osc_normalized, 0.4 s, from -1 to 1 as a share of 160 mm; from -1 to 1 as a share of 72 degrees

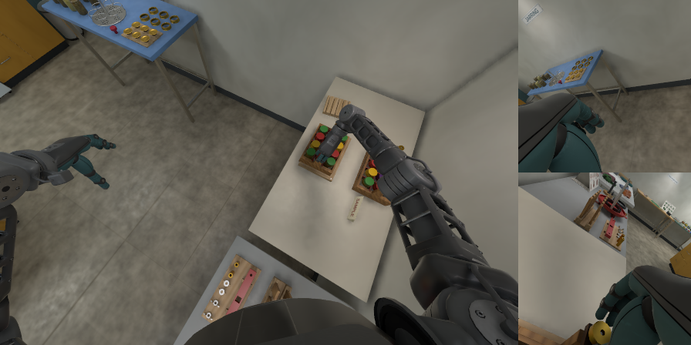R 512 -379 955, 2 3 -100, -66 75 1, 30, tips 15 24 125, 24 69 126, 7 69 125, -10 40 66. L 461 363 1290, 0 0 -100, -100 0 0, 96, tips 15 12 123, 21 -106 124, 4 -106 125, -13 -107 122. Base. Camera 213 -10 1721, 33 -6 -94, -18 -98 0

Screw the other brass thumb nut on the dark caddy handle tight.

[0.000, -0.003, 0.005, -0.004, 0.000, 0.369, 0.37, 0.000, 0.000, 0.000, 0.000, 0.000, 0.000, 0.000, 0.000, 0.000, 0.000, 0.000, 0.000, 0.000, 0.000, 0.000, 0.000, 0.000, 0.000, -1.00, 0.000, 0.000, 0.000, 0.000, 0.000, 0.000, 0.000, 0.000, 0.000, 0.000, 0.000, 0.000, 0.000, 0.000, 0.000]
